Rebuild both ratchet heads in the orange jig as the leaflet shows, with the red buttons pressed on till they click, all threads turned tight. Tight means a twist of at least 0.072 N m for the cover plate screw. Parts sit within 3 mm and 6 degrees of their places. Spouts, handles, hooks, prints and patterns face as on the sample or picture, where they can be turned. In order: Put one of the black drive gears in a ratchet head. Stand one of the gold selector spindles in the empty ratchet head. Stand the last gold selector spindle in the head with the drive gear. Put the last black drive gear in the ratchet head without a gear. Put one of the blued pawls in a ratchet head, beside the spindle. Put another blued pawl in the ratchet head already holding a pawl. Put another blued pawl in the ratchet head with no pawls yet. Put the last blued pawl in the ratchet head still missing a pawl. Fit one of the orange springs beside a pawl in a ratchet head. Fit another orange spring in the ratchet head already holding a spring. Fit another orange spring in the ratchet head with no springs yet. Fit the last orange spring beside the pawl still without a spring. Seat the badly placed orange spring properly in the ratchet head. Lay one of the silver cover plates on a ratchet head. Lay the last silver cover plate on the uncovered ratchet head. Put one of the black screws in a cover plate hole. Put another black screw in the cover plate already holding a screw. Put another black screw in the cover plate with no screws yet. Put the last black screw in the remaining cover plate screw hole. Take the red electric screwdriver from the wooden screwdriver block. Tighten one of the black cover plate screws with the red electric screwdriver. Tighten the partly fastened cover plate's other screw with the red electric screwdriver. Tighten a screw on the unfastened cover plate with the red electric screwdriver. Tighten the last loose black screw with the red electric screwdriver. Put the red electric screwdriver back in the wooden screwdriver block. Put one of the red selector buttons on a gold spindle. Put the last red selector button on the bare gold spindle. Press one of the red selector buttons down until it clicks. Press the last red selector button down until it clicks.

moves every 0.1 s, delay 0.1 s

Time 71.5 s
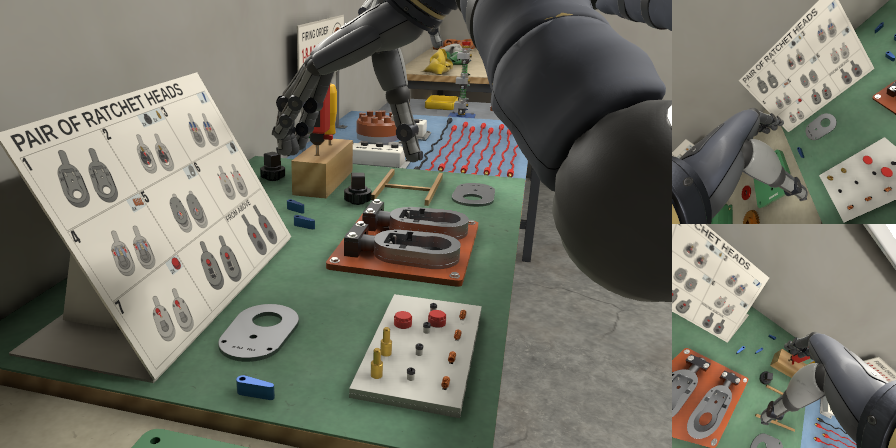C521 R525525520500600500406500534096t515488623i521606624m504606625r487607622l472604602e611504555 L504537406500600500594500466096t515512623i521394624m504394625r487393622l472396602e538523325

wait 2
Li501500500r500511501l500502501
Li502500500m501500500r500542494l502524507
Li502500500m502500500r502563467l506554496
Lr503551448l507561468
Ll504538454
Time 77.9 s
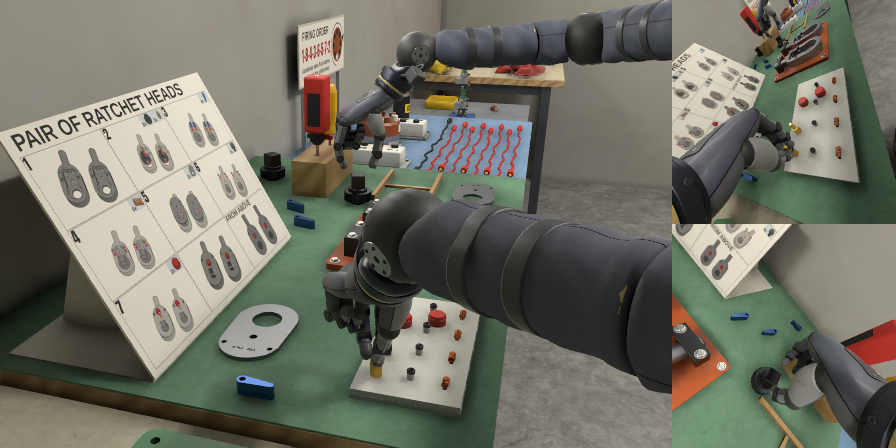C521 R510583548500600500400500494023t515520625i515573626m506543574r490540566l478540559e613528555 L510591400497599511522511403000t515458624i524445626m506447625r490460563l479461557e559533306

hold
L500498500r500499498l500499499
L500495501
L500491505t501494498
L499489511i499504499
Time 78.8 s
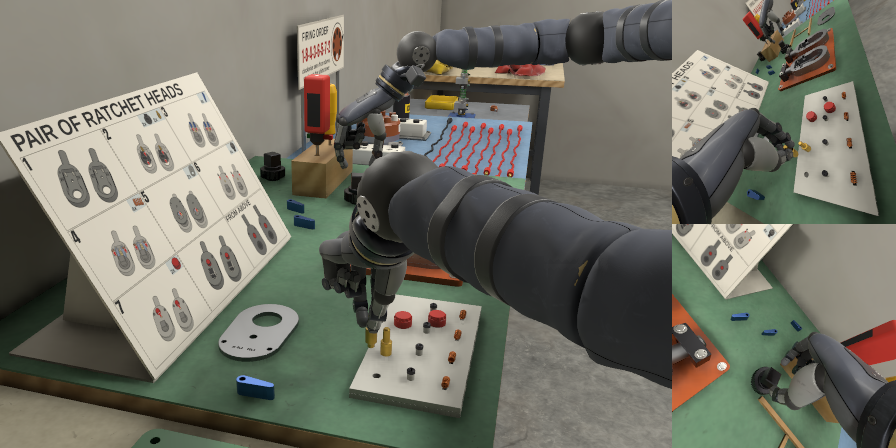C521 R510583548500600500400500494023t515520625i515573626m506543574r490540566l478540559e613528555 L508583415498599511522511403000t515458624i524445626m506447625r490459560l479460554e549539316

L496486550
L498488550
L502491550e475507543
L506495550
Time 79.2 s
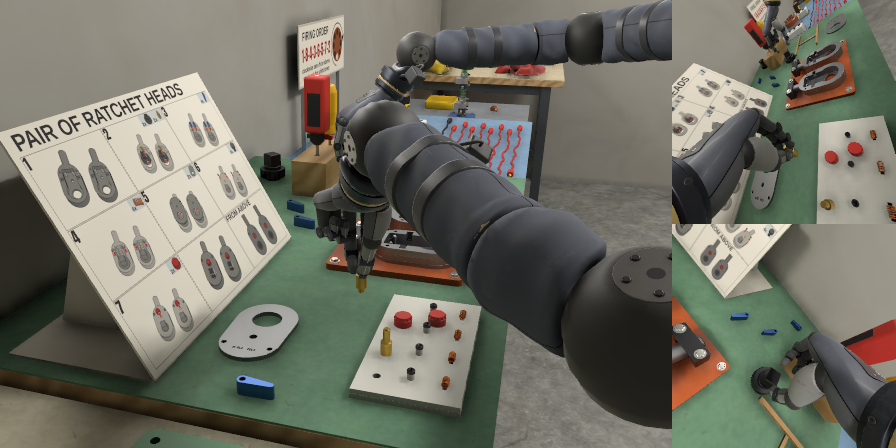C521 R510583548500600500400500494023t515520625i515573626m506543574r490540566l478540559e613528555 L507578437498599511522511403000t515458624i524445626m506447625r490458559l478460554e538544334

L510499550
L514502549
L519504547
L523506545
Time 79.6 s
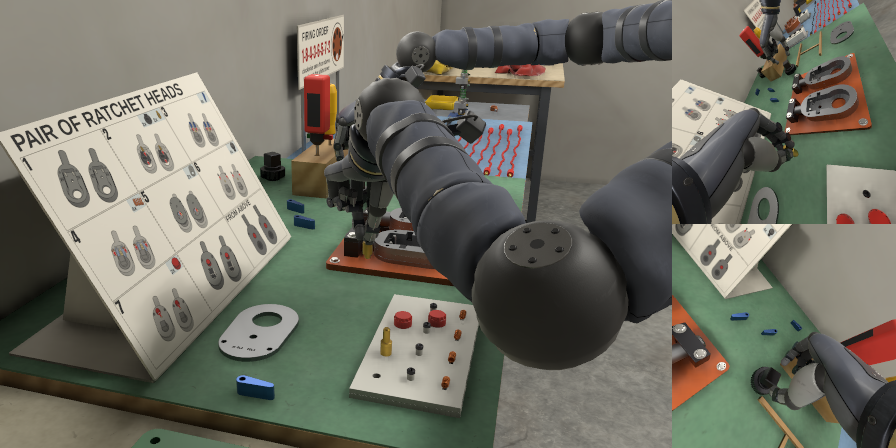C521 R510583548500600500400500494023t515520625i515573626m506543574r490540566l478540559e613528555 L513579458498599511522511403000t515458624i524445626m506447625r490458559l478460554e532548352

L524507544
L524508542
L521508535
L516508527
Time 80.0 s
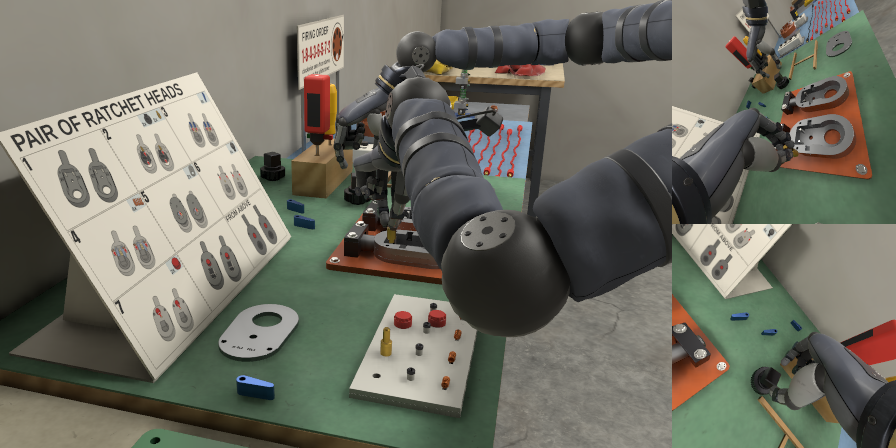C521 R510583548500600500400500494023t515520625i515573626m506543574r490540566l478540559e613528555 L522582474498599511522511403000t515458624i524445626m506447625r490458559l478460554e531553369

L509509515
L504510506e501502504
L501509500
L500506499
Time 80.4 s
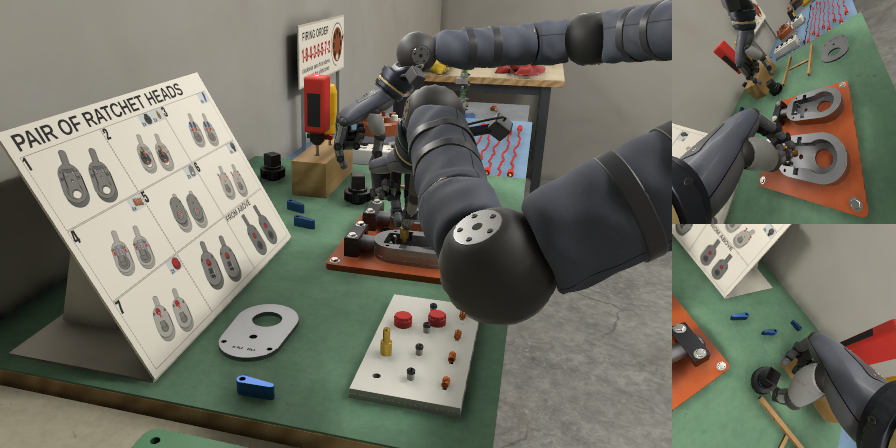C521 R510583548500600500400500494023t515520625i515573626m506543574r490540566l478540559e613528555 L526586480497599511522511403000t515458624i524445626m506447625r490458559l478460554e532554372

hold
L500501500
hold
hold
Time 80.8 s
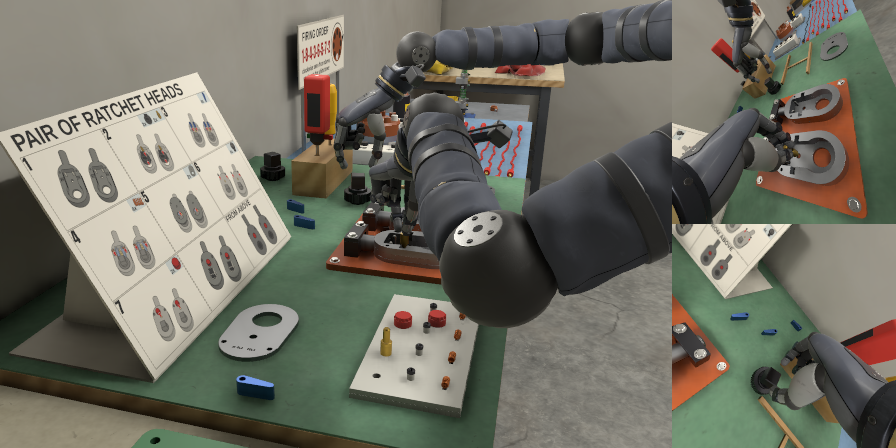C521 R510583548500600500400500494023t515520625i515573626m506543574r490540566l478540559e613528555 L526587480498599511522511403000t515458624i524445626m506447625r490458559l478460554e532555372

hold
L500500499
L500501499
hold
L500503500
L500505500
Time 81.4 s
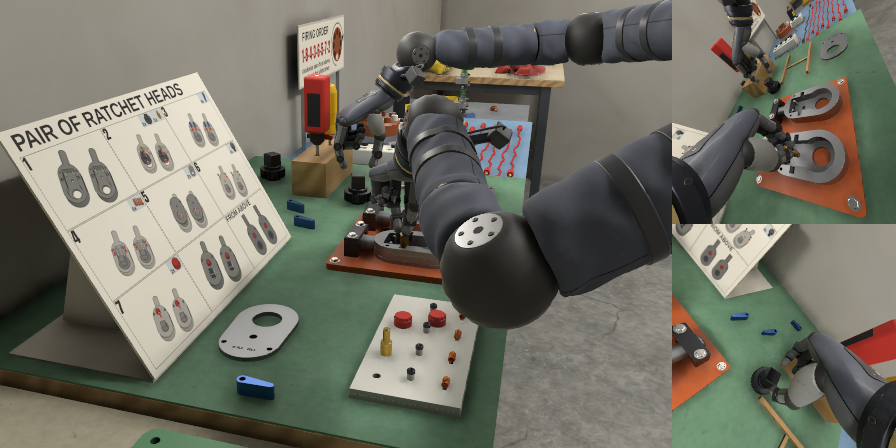C521 R510583548500600500400500494023t515520625i515573626m506543574r490540566l478540559e613528555 L525588480498599511522511403000t515458624i524445626m506447625r490458559l478460554e533555372

L500505500
hold
hold
hold
R500503499500502500500 L500501499t501489496i498506498m500504498
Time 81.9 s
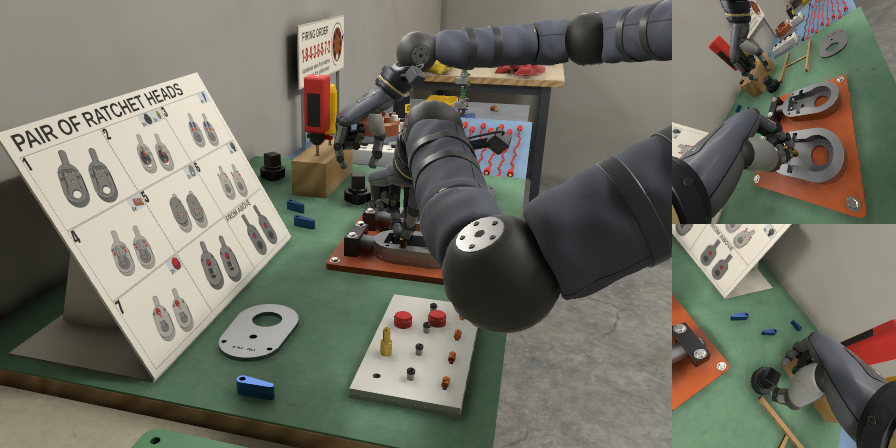C521 R510583548500600500400500495023t515520625i515573626m506543574r490540566l478540559e613528555 L525589480498599511522511403000t515458624i524445626m506447625r490458559l478460554e533556372

R500506499500504501500 L500503499t502486495i498508497m500506497
R500511499500504501500 Lt501492497i499504498m500502498r500501501l501500501
R500514500 Lt501504499i500498499m500494500r500502503l501501503
R500513500 Lt500513501i500491500m500490501r500501503l501502503
